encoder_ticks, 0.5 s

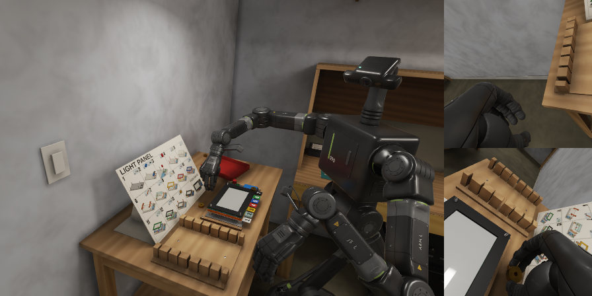R joints 85 46 -95 87 100 -46 -24, 530 -166 81, 0 0 -100, 52 85 0, 18, tips 15 29 124, 23 62 125, 6 62 125, -10 42 56, -22 41 51. L joints 23 40 -6 125 29 -104 36, 433 321 124, 0 0 -100, -97 -24 0, 18, tips 15 -30 125, 21 -63 125, 4 -64 126, -13 -64 121, -27 -65 109. Torso joints 359. Base. Camera 651 786 656, -15 -92 -37, -99 14 6
3012,2575,968,3043,3191,1524,1780,18,15,29,124,23,62,125,6,62,125,-10,42,56,-22,41,51,2309,2501,1978,3468,2382,867,2453,18,15,-30,125,21,-63,125,4,-64,126,-13,-64,121,-27,-65,109,359,0,0,2048

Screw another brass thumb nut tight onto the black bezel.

3004,2412,997,2914,3284,1457,1602,3,16,47,119,22,54,123,6,52,121,-11,42,56,-21,41,52,2309,2501,1979,3470,2383,865,2454,18,15,-31,125,21,-63,125,4,-63,126,-13,-64,121,-27,-65,109,358,0,0,2048
